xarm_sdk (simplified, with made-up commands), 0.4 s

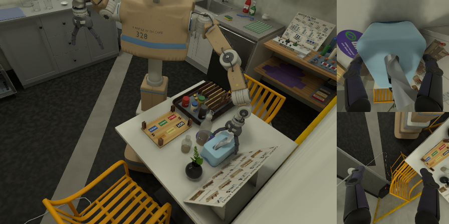R 337 -277 1406, 0 0 -100, 0 100 0, 126, tips 0 -74 146, 0 74 147. L 497 501 1017, 20 -17 -96, 67 75 0, 126, tips 0 78 144, 0 -78 144. Base. Camera 1228 248 1947, -69 -7 -72, -17 98 6
right.set_servo_cartesian([336.6, -277.5, 1406.2, 179.9, 0.2, -180.0])
right.set_gripper_position(850)
right.move_thumb(0.0, -74.4, 146.1)
right.move_index(0.0, 73.7, 146.7)
left.set_servo_cartesian([496.7, 500.8, 1017.1, 179.9, 15.2, 138.2])
left.set_gripper_position(850)
left.move_thumb(0.0, 78.1, 143.8)
left.move_index(0.0, -78.5, 144.0)
base.move(0.0, 0.0, 0.0)

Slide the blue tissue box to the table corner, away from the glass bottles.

right.set_servo_cartesian([336.8, -277.4, 1406.2, 179.8, 0.2, -180.0])
right.move_index(0.0, 73.6, 146.8)
left.set_servo_cartesian([495.9, 499.1, 1016.9, 180.3, 14.6, 138.3])
left.set_gripper_position(707)
left.move_thumb(0.0, 59.1, 146.2)
left.move_index(0.0, -57.3, 146.6)
base.move(-0.1, 0.1, 0.0)
